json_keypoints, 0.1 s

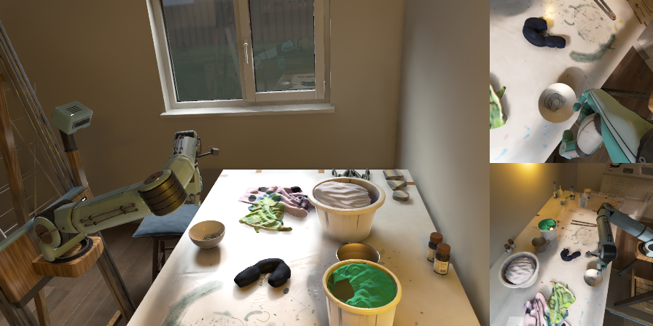R 571 279 208, -8 51 -86, 13 -85 -52, 25, tips 17 19 107, 16 75 107, 6 43 74, -10 41 66, -22 40 58. Camera 1064 -928 868, -22 90 -38, 97 20 -9
{"arm": {"points": [580.3, 217.1, 310.7, 568.0, 297.8, 219.8, 573.7, 259.3, 196.2], "thumb": [16.5, 18.7, 106.5], "index": [16.4, 75.1, 107.3], "middle": [5.8, 43.2, 73.8], "ring": [-10.3, 40.5, 65.9], "little": [-21.9, 40.1, 58.3]}}

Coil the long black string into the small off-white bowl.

{"arm": {"points": [580.8, 217.7, 313.6, 568.3, 298.2, 222.7, 574.0, 260.3, 199.4], "thumb": [16.5, 19.4, 105.8], "index": [16.3, 74.4, 107.3], "middle": [5.8, 43.2, 73.9], "ring": [-10.3, 39.8, 65.6], "little": [-21.6, 40.2, 58.3]}}
